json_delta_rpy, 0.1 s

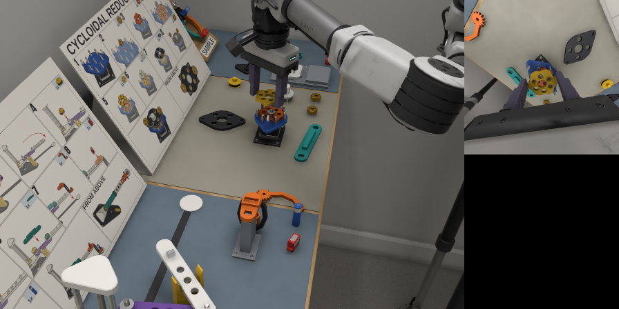R 617 120 113, 0 0 -100, 91 -42 0, 56. Camera 399 1013 697, 24 -74 -63, -95 -32 2

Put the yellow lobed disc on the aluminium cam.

{"arm": {"position": {"x": -0.4, "y": -0.9, "z": -6.0}, "rotation": {"roll": 0.0, "pitch": 0.0, "yaw": 0.7}, "grip": 0.42}}
